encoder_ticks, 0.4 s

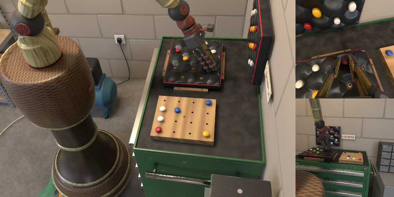R joints -7 33 14 94 -43 13 -122, 772 54 40, 49 -9 -87, -18 -98 0, 30. Torso joints 334. Camera 770 -910 899, -20 64 -74, 98 18 -11
1965,2429,2213,3117,1558,2192,658,30,334

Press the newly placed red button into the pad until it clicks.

1965,2433,2179,3125,1616,2210,599,14,334
